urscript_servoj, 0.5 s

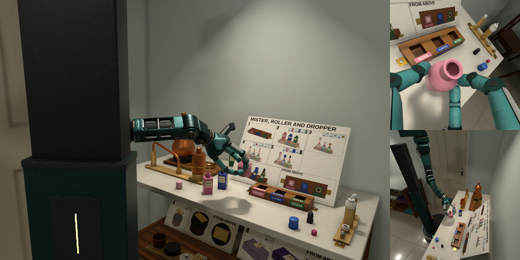R joints 79 -9 103 39 -43 71, 177 -423 936, -9 -77 -63, -99 11 1, 34, tips 0 -51 154, 10 6 149, -11 6 150. Torso joints 811. Base. Camera -758 -288 1251, 98 3 -20, 4 -100 2
servoj([1.3758, -0.1650, 1.7914, 0.6827, -0.7548, 1.2395])
rq_move(197)
set_thumb([0.000, -0.051, 0.154])
set_index([0.010, 0.006, 0.149])
set_middle([-0.011, 0.006, 0.150])
set_torso([0.811])
set_base([0.000, 0.000, 0.0000])

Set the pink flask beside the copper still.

servoj([1.0124, -0.2456, 2.0369, 0.3928, -0.7994, 1.6019])
rq_move(222)
set_thumb([0.000, -0.041, 0.153])
set_index([0.007, 0.004, 0.147])
set_middle([-0.005, 0.003, 0.147])
set_base([0.000, 0.000, -0.0001])
